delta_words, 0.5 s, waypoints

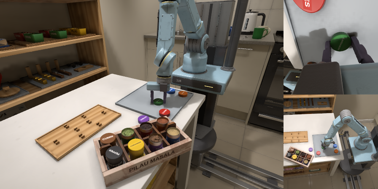R 89 376 660, -2 99 -13, -99 0 17, 46. Base. Camera 400, -2 46 89, 100 3 0

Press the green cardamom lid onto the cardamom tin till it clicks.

R left 22 up 34 near 49 tipnear 1 close 9 B500501500
